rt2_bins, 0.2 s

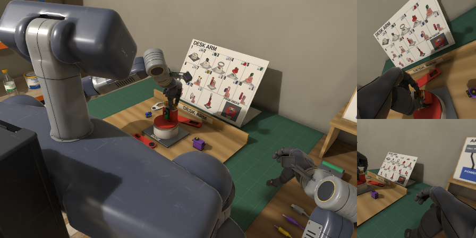R 382 -329 151, 29 53 -80, 94 -3 33, 68, tips 15 5 124, 24 89 125, 6 88 125, -10 40 66, -22 39 59. L 575 76 143, -1 0 -100, -100 -1 1, 6, tips 15 -33 124, 16 -66 125, 7 -43 70, -9 -40 63, -21 -39 57. Base. Camera -221 -310 657, 76 35 -55, 43 -90 3

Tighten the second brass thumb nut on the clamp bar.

0 128 127 128 128 128 128 74 128 128 128 128 128 128 128 128 128 128 128 128 128 128 128 128 128 128 129 127 146 255 129 120 125 130 135 125 129 128 124 127 127 125 128 128 125 128 128 128
